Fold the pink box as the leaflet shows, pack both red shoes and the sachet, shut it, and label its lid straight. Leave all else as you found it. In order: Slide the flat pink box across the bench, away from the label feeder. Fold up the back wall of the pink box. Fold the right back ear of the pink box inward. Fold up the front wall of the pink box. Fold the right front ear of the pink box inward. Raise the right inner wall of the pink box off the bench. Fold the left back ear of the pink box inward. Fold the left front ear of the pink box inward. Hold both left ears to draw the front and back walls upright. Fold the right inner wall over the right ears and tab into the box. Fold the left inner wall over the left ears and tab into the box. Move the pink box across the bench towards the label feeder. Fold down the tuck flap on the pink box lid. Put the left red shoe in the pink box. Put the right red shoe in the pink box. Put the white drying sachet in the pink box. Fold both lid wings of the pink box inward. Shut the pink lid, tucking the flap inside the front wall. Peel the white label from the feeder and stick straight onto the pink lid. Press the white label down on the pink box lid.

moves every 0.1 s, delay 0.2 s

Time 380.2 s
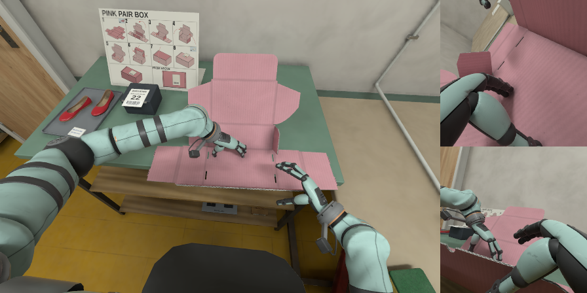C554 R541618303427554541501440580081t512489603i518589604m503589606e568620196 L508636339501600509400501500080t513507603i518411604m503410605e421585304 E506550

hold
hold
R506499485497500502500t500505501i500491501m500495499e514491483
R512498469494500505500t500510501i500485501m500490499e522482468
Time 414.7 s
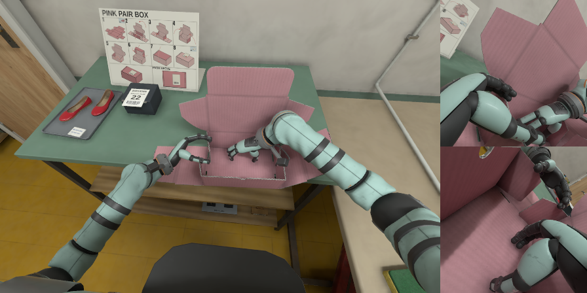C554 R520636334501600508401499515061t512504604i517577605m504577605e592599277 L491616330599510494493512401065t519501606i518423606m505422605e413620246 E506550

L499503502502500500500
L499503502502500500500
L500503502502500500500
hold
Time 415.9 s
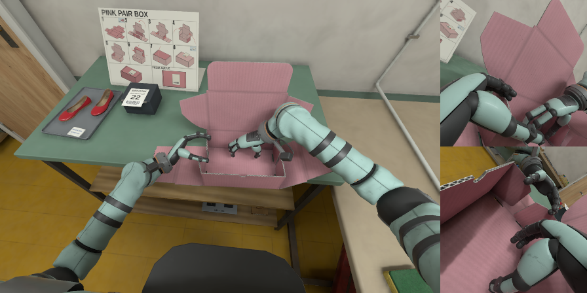C554 R521626334501600507401500515062t512502604i518577606m504577605e594594279 L491616331599511493492516402064t519500606i518423606m506422605e415621245 E506550

R546460492495508511500
R556470490494511515500
R560477488493512517500
R562480488493512518500e533500453 L500502499
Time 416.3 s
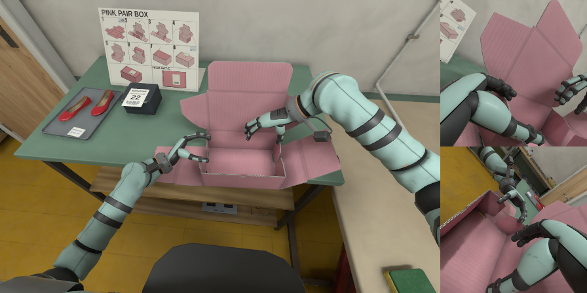C554 R535604332493600504403492522071t513497604i518581606m504581605e608584276 L491616331599511493492517402064t518499606i518423606m506422605e415621245 E506550

R561482488493513519500e526501453
R557486487493514521500e520503454
R551492487493514523500e512509456
R539501487494514525500
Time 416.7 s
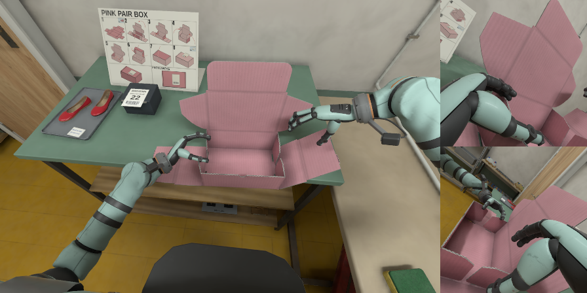C554 R560595326466594499414470541072t513497604i518581606m504581605e622583256 L490617331599511493492517402064t518499606i518423606m506422605e415621245 E506550

R528509487495514526500
R522514486495514526500
R519517486495514527500
R518520487494515526500e474535468
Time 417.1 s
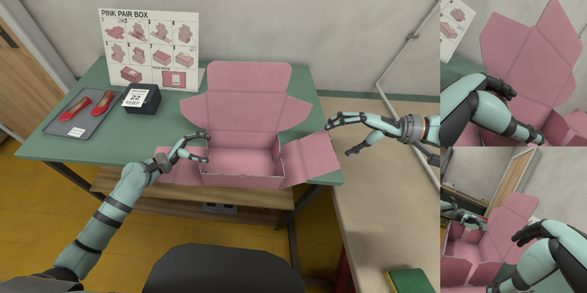C554 R577595321434575502441446560072t513497604i518581606m504581605e624590238 L490617331599511493492516402064t518499606i518423606m506422605e414621245 E506550

R518523488491515524500e469534472
R520529489485515520500e471527476
R520533491482514515500e482515479
R512521495488508508500e493505487
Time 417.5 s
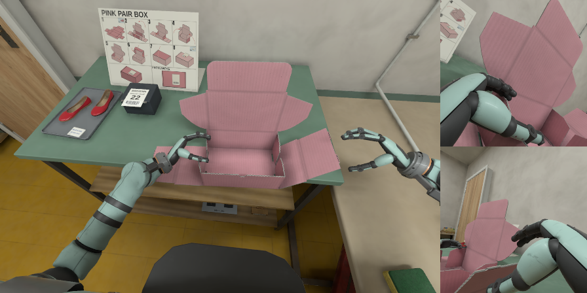C554 R585603316412545515480437575072t513497604i518581606m504581605e613605223 L490616331599511493492516402064t518499606i518423606m506422605e414621246 E506550

R503506498
hold
hold
hold
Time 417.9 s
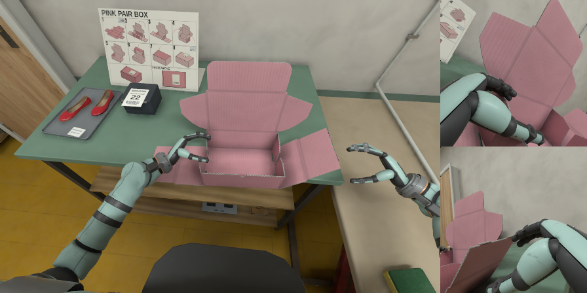C554 R591612313408535520500450587072t513497604i518581606m504581605e608609218 L490616331599511493492517402064t518499606i518423606m506422605e414621246 E506550

hold
R499498500
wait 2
R493513499493503502500
R486527499488506505500
R478527499492504504500
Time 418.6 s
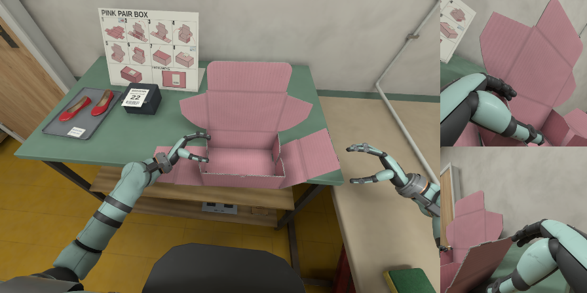C554 R590613313408535519500451587072t513497604i518581606m504581605e608609218 L490616331599511493492517402064t518499606i518423606m506422605e415621246 E506550

R472519501499500500500
R476503503509496495500
R483488505518491492500
R484482506521489491500
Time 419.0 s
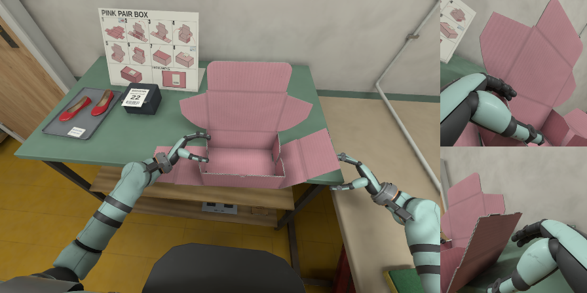C554 R580623314408533520504457590072t513497604i518581606m504581605e602613215 L490616331599511493492516402064t519499606i518423606m506421605e415621246 E506550

R482481506522488490500
R478481507522487490500
R475482508521487490500
R473485508520487491500
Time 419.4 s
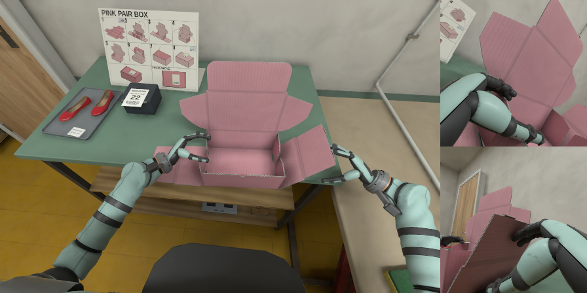C554 R573616316410541517482432571072t513497604i518581606m504581605e600615223 L490616331599511493492517402064t518499606i518423606m506422605e415621246 E506550

R472488508520486491500
R471491508520486491500
R471493509519486490500
R472493509513487485500
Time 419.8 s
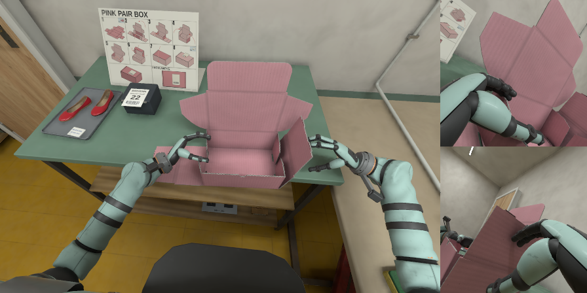C554 R561611320414549512459418541072t513497604i518581606m504581605e598615235 L490616331599511493492517402064t519499606i518423606m506422605e415621246 E506550

R475493509507490479500i500501499
R478497508505492475500
R479502507504492475500
R481506505502492475500
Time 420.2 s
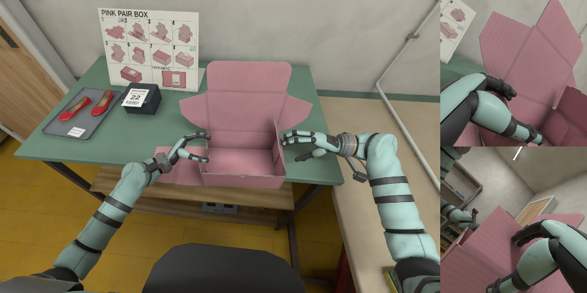C554 R550609324428569507433428517071t513497604i518580605m504581605e598612248 L490616331599511493492517402064t518499606i518423606m506422605e415621245 E506550

R485509503500494474500i500501500
R489513502499496474500
R493515501499498474500m499501501e502487518
R499516500499499474500m499501501e502487516
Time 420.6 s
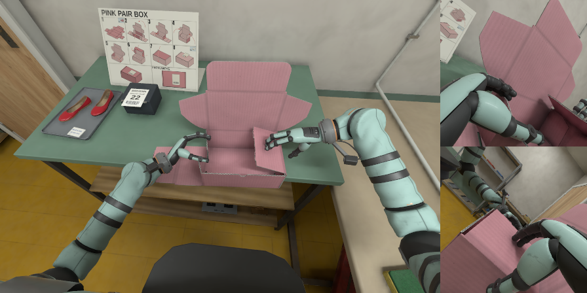C554 R544614326459591503409459507072t513497604i518582605m504581605e602605259 L490616331599511493492517402064t518499606i518423606m506422605e415621245 E506550

R503515499499500475500e503487515
R503509499499500484500
hold
Ri500499500
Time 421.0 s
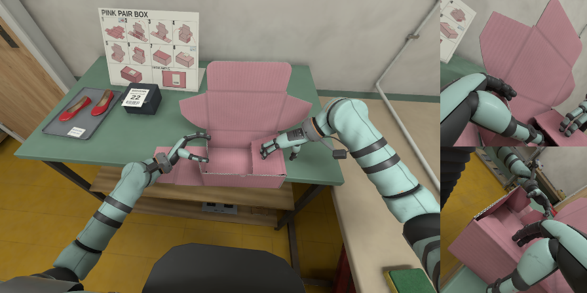C554 R545621326495600501400495506073t513497604i518582605m503583605e604599266 L490616331599511493492517402064t519499606i518423606m506422605e415620245 E506550

Ri500499501
R499500500500500500500t500503500i500498501m501500500
R497502501500500497500t500505500
R496505502500499495500t500505500i500499500
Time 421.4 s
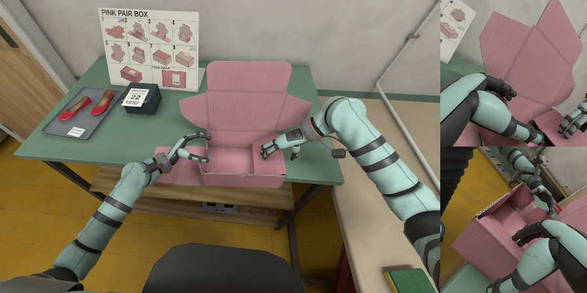C554 R545621326497600500400497506073t513497604i518582605m503583605e604598267 L490616331599511493492517402064t518499606i518423606m506422605e415620245 E506550

R496507502500499494500t500505500
R497507502500500495500t500505500
R498508500500500496500t500505500
R499508500t500505500
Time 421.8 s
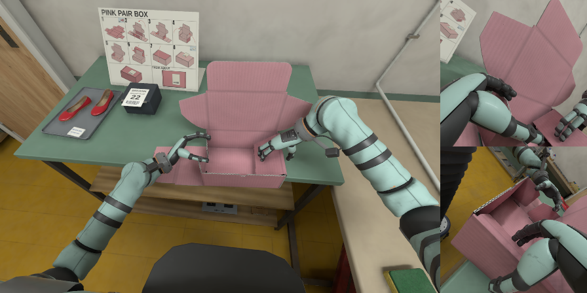C554 R544624327504600500400504505067t513503604i518582605m504583605e602597269 L490616331599511493492517402064t518499606i518423606m506422605e415621245 E506550

R500508500t500504500
R501508499t500504500
R501508499t500504500
R501507500t500504500
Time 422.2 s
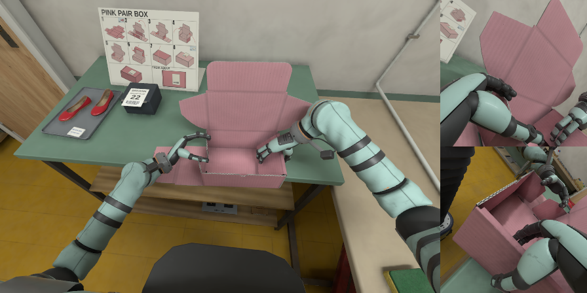C554 R544628327507600500400506505061t513509605i518582605m504583605e601599269 L490616331599511493492517402064t518499606i518423606m506422605e415620245 E506550

R501505500500500499500t500504500
R501503499500500498500
R502502499500500498500t500498500
R502502500500500498500t500504499i500494501m500497500
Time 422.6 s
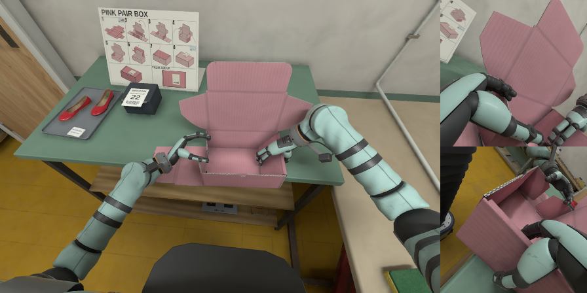C554 R544631327507600500400507505057t513513605i518582605m504583605e600600268 L490616331599511493492517402064t518499606i518423606m506422605e415620245 E506550

R502502500
R501502499500500498500t500505500
R501501499t500504500i500495500m499498500
Rm499498500
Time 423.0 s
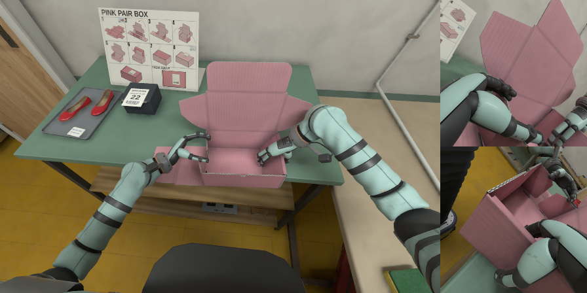C554 R545632327509600500401509505051t513516604i518579606m504580605e600599268 L490616331599511493492516402064t518499606i518423606m506422605e415620245 E506550

Rt500503500i500496500m500497500
R500499500500500501500t500503500i500495500m500497500
R501498500500500507500t500504499i500494500m500497500
R503498499501500513500t500505499i500493500m500497500
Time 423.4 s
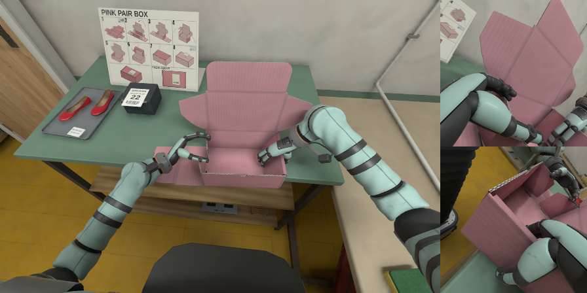C554 R545632327510599500401510505045t513519604i518576606m503578605e600599268 L490616331599511493492516402064t518499606i518423606m506422605e415620245 E506550

R504498499501500515500t500505499m500497500
R504498500501500515500i500495500m500497500e497510487
R503498500501500515500t500503500i500494500m500497500e495510489
R502498499500500509500t500504500i500493500m500497500
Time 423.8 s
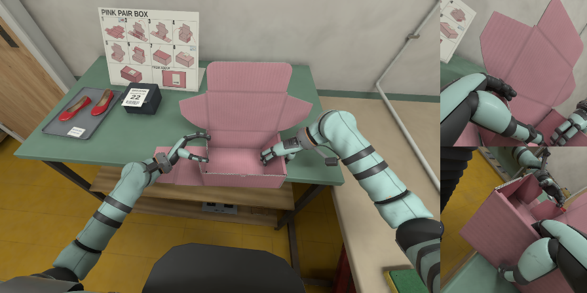C554 R546632327488599501401488505036t513525603i518572606m503574605e601603263 L490616331599511493492517402064t518499606i518423606m506422605e415620245 E506550

R501499499500500503500t500506499i500493500m500497500
Rt500507498i500492499m500496499
Rt501508498i499491499m500496499
Rt501510497i499491499m500496499 L500499499
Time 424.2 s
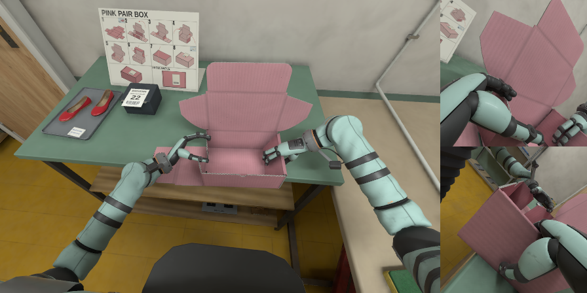C554 R546632327479598501402479505030t513527603i518569606m503571605e600605261 L490617331599511493492516402064t518499606i518423606m506422605e415621245 E506550

Rt501511497m500496500
Rt501513496i500493499m500496500
Rt501514496i500491499 L499500500
Rt502515495i500490499m500497500
